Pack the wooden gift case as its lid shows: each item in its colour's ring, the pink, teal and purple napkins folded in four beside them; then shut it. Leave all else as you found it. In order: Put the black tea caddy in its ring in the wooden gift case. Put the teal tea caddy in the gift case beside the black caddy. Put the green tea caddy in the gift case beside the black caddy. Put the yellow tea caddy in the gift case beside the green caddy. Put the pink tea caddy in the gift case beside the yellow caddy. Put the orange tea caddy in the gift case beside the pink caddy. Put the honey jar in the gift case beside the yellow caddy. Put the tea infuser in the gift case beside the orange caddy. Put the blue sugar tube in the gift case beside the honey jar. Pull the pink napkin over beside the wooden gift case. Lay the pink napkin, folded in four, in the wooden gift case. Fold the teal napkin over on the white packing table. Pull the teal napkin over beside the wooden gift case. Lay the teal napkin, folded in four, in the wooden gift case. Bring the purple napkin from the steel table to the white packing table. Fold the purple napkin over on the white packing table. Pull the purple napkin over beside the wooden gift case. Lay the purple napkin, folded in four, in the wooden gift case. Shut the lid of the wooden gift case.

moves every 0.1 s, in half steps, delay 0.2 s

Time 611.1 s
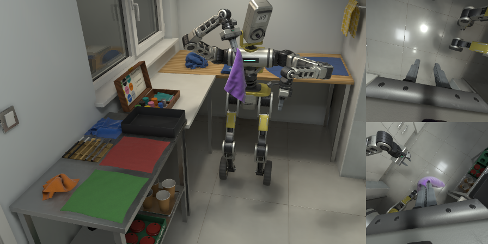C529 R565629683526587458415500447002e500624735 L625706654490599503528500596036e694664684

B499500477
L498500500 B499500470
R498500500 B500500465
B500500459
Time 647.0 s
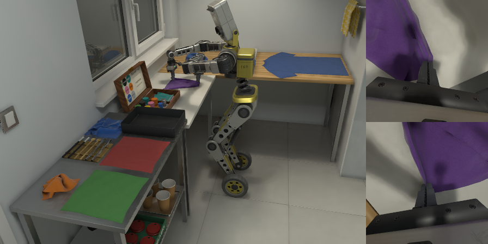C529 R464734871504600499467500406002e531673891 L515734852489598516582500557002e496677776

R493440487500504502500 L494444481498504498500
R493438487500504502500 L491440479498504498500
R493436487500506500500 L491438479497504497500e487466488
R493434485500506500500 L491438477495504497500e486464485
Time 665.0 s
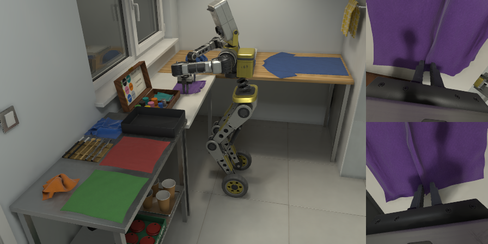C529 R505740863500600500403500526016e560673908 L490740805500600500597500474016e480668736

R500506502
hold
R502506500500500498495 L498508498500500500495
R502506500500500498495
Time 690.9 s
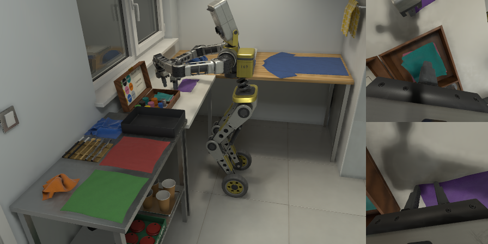C529 R470739820501600500526500597034e519680873 L454714780513599510560500420000e482661712

R500504500
R500506500
R500506500
hold
R500504500
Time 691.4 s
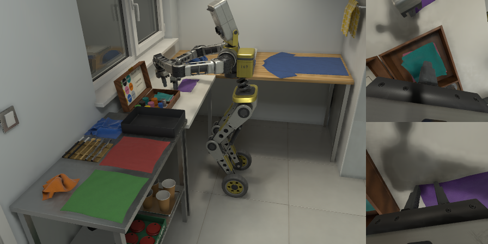C529 R470739820500600500526500597034e519680873 L454714780513599510560500420000e482661712

R500504500500502500493
hold
R500506500500500500500
hold
R500504500500500500493
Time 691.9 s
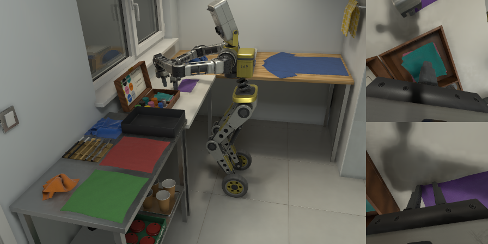C529 R470739820500600500526500597028e519680873 L454714780513599510560500420000e482661712

hold
R502506500
hold
R500504500500500500492
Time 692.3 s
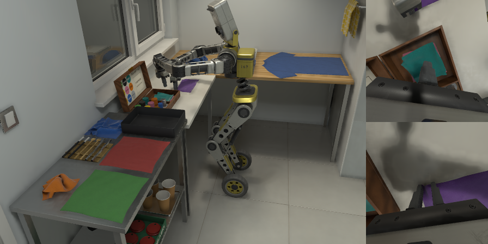C529 R470739820500600500526500597021e519680873 L454714780513599510560500420000e482661712

hold
hold
hold
R502506500500500500495
hold
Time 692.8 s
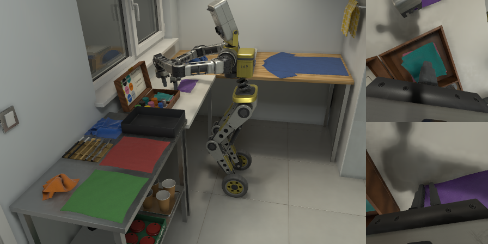C529 R470739820500600500526500597013e519680873 L454714780513599510560500420000e482661712

hold
R500504500
R500504500500500500495
R502506500
hold
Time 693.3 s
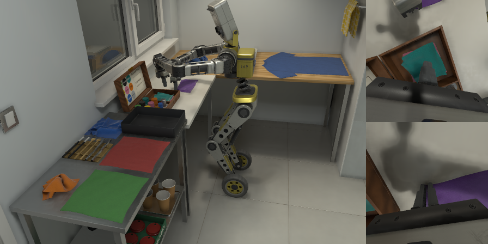C529 R470739820500600500526500597001e519680873 L454714780513599510560500420000e482661712

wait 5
R502502502
R502498502
R500494502
R500490502
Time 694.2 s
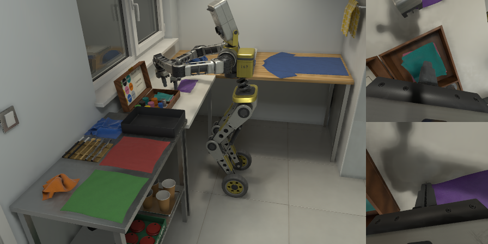C529 R471739820500600500526500597001e519680873 L454714780513599510560500420000e482661712

R507484503500496502500
R513480505501492504500
R521476510502486508500
R527472512500480510500
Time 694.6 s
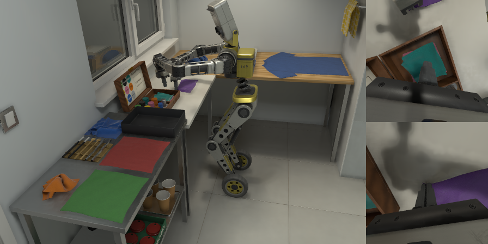C529 R472737821499600501524500597001e520679875 L454714780513599510560500420000e482661712

R534470513501476512500
R536472515501474512500
R534474515500474510500
R529476512500478510500
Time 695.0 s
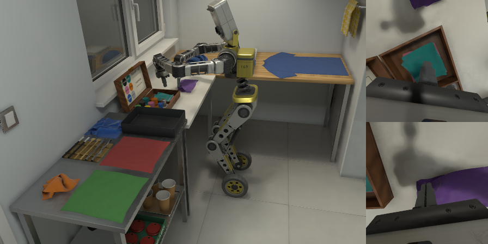C529 R478731824490600500508500600001e526676884 L454714780513599510560500420000e482661712

R523482509502484508500
R516488507501488504500
R509496504500494502500
hold
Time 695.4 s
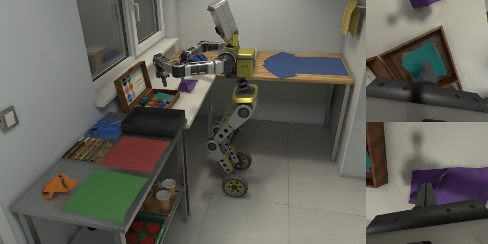C529 R484726826483599499493500600001e530674890 L454714780513599510560500420000e482661712

hold
hold
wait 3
R493502497500504498500
R485506495499508496500
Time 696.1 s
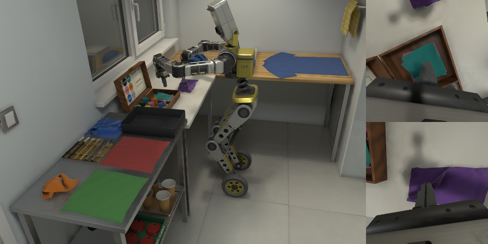C529 R485726827483599499492500600001e530674890 L454714780513599510560500420000e482661712

R476512491501514494500
R467518489501518494500
R464522487500522492500
R464522487498524490500
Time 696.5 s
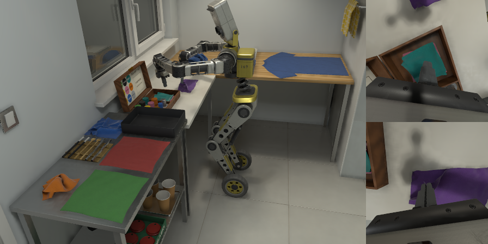C529 R481727825486599500500500600001e526675885 L454714780513599510560500420000e482661712

R467522489498522490500
R473522489498518492500
R482524494498514492500
R487526495498512492500e490504482
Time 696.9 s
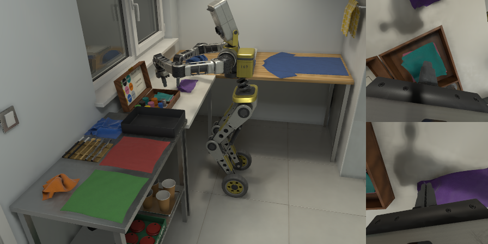C529 R473733823494600501517500599001e521678877 L454714780513599510560500420000e482661712

R491522496499510494500
R493516495499508496510
R496510493
R495504489500500500519
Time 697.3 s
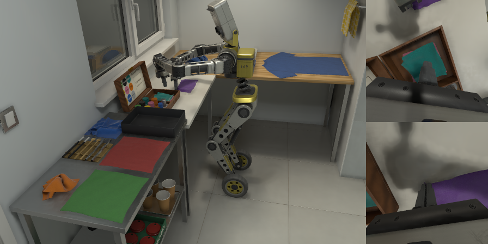C529 R470738821500600500525500597001e520679874 L454714780513599510560500420000e482661712

R497502488
R497502488500500500512 L500500500502500498510
R498500490 L500500502502502498507
R498498492 L503500503500504500507
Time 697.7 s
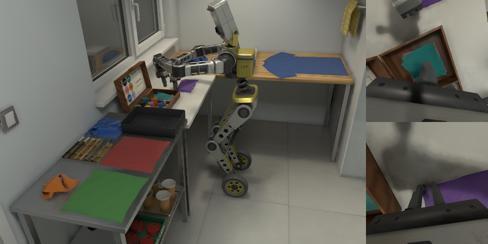C529 R470739819500600500526500597035e519680871 L454714780514599510560500420000e482661712

R499492496 L504500507500508500500
R500482500500500502503 L504500509500514500505
R502470502 L507500513500516500500
R504464501 L508500517500516500505
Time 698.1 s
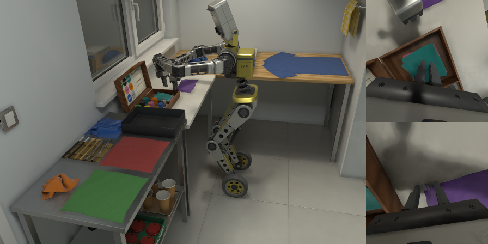C529 R469737818500600500526500597039e518679871 L454714781515598510556500417016e482661713

R506464499500500502500e498490502 L508500517500518500500e498494517
R508470500500500502503e502484510 L508500517500518500504
R516478507500500502500 L511500524500518502500
R524484515501500504500 L515502532500520502504
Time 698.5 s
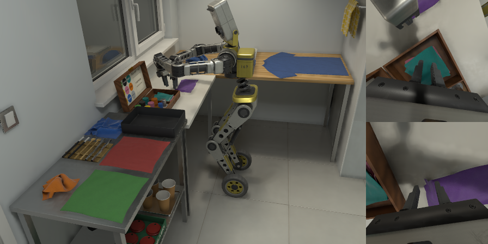C529 R471730818499600500526500597042e518676873 L456714785516598508544500410025e481660717

R538488526501500506500 L521504542500524500500
R550488534502500508503 L523504550498526500505
R560488540502500510500 L527504558498526502500
R565490545504500509500 L530506561500526502504
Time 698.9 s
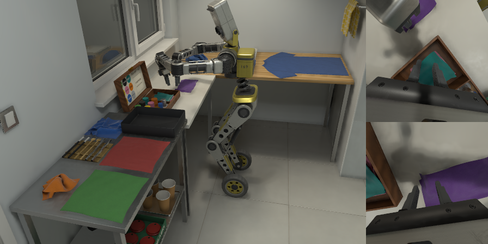C529 R477726822495600501526500597045e524674882 L460714793517598505529500404034e480661725

R566492549504500509500 L530506561500526502500e502494557
R566492547502500508504 L527506560501526504504
R561492544502500508500 L526504554501522504500
R551494538503500505500e552486540 L522504544500518502505
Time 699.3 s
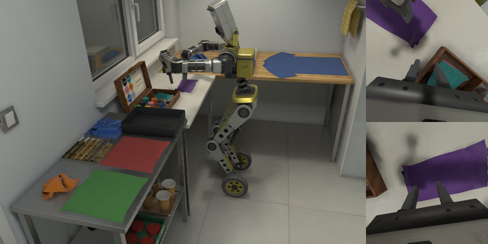C529 R492724832486599503526500597049e536674895 L466716806515599501509500400042e480661738

R537498527503500503500 L515502532500514500500
R522498516 L509502521500508500500
R512500508500500500500 L505502511500504500500
hold
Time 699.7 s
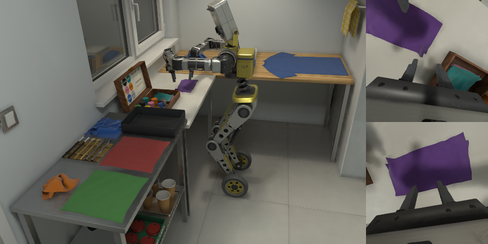C529 R502723840482598505526500597048e545672901 L470716815514599499496500400047e481661746

hold
hold
R500502500 L504502509500502500500
R500504500 L511506522500504500500
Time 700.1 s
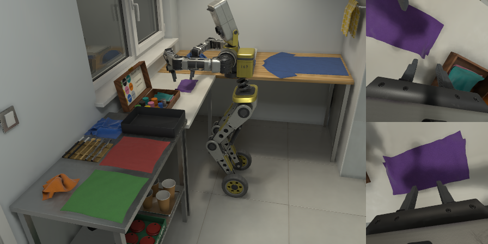C529 R502723840482598505526500597048e545672902 L471716816514599499494500400047e481661747

R500508502500500502500 L517512539500508502500
R502510500 L522518553500510502503
R502512500500500502500 L528522562500512500500
R502514500501500504500 L531524565500514500500
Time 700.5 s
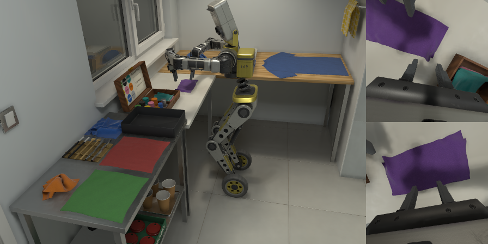C529 R503724840481598505526500597048e546673902 L474719824514599498489500401049e483663755

R502516500 L531526565500514500500
R502516500500500502500 L528528562500512500500
R500516500 L521528551502510502500
R502518500 L516528537502508502500
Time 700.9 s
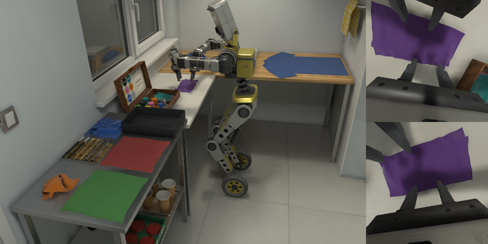C529 R503728840479598506526500597048e546675902 L480724838514599496479499402050e491666770

R500520500 L511530522
R500524500 L507532515500502500500
R498528500 L504536509
R498528500 L504536507
